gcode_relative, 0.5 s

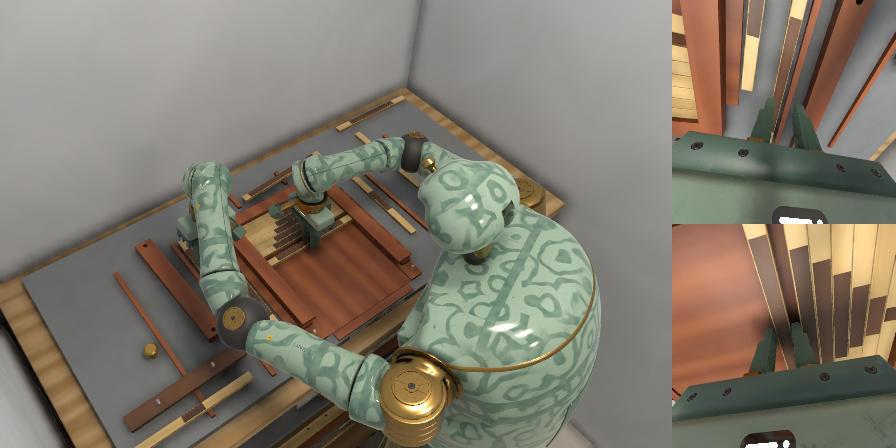R 512 -102 38, 0 0 -100, 94 -35 0, 21. L 649 101 96, 5 14 -99, 33 93 14, 24. Base. Camera 41 663 1137, 31 -58 -76, -85 -52 5

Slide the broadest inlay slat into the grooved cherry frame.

T1 G91 G1 X5.9 Y-6.0 Z44.6 A0.0 B0.0 C0.0 S30.1
